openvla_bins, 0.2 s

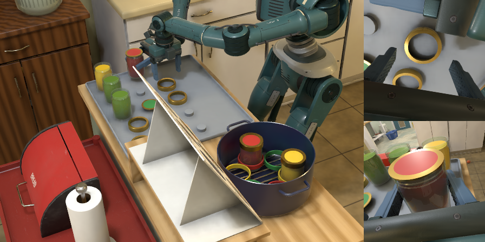R -181 -220 2068, -77 54 -33, -60 -45 66, 65. L -55 -180 2035, 5 80 59, 84 -36 41, 87. Base. Camera 1141, -5 -80 -60

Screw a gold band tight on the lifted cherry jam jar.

119 101 129 128 128 128 127 127 127 130 128 128 128 201 128 128 128
